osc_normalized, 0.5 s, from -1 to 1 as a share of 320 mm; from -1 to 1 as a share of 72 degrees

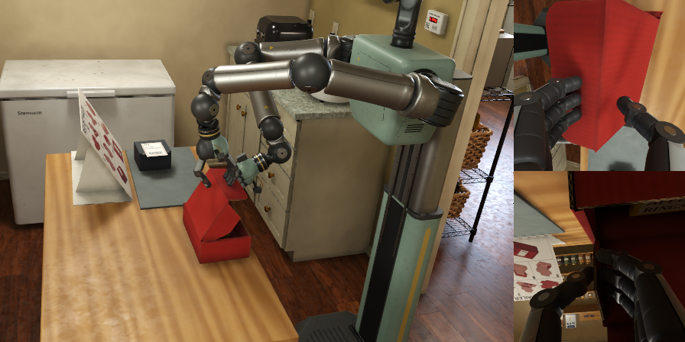R 566 -97 989, 89 1 -46, 0 100 1, 3, tips 0 -13 145, 23 6 146, 0 7 145, -23 8 146. L 588 1 1066, -21 1 -98, 98 -1 -21, 43, tips 0 31 145, 23 -29 147, 0 -30 147, -23 -29 146. Base. Camera 990 1368 1821, -32 -84 -45, -95 32 9

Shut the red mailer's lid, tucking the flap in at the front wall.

[-0.144, -0.081, 0.029, 0.089, 0.261, 0.117, 0.99, 0.000, 0.042, -0.015, 0.000, -0.020, -0.008, 0.000, -0.020, -0.005, 0.000, -0.021, -0.005, 0.002, -0.002, -0.001, 0.000, 0.000, 0.000, 0.35, 0.000, 0.000, 0.000, 0.000, 0.000, 0.000, 0.000, 0.005, -0.003, 0.000, 0.000, 0.000, 0.000, 0.000, 0.000]
